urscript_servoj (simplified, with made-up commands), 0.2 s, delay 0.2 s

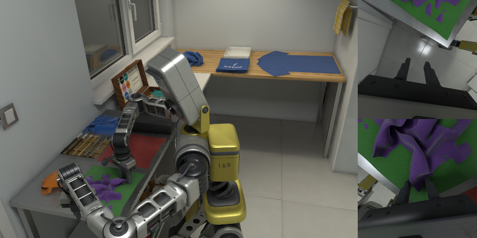R joints 91 33 -98 119 87 -83 38, 352 -85 69, 0 0 -100, 74 -67 0, 37. L joints 86 51 -77 103 94 -96 -38, 443 210 146, 0 -11 -99, -100 1 0, 36. Torso joints 357. Base. Camera 52 1007 959, 4 -88 -48, -100 -1 -5
right: servoj([1.5953, 0.5775, -1.7152, 2.0716, 1.5245, -1.4455, 0.6613])
right: rq_move(168)
left: servoj([1.5089, 0.8923, -1.3486, 1.7955, 1.6401, -1.6673, -0.6684])
left: rq_move(171)
set_torso([0.357])
set_base([0.000, 0.000, 0.0000])

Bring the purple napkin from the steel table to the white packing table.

right: rq_move(215)
